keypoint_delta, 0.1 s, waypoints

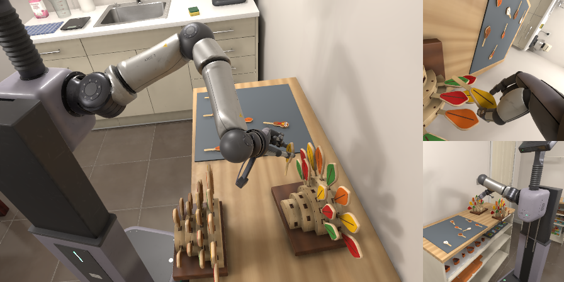R 141 524 525, 87 49 3, -15 20 97, 20, tips 14 17 104, 12 61 105, 5 38 55, -9 35 49. Base. Camera 712, -7 67 74, 99 11 0

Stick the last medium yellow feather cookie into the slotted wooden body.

R511513468512472518517467488t500506499i501494499m500500500r500500501
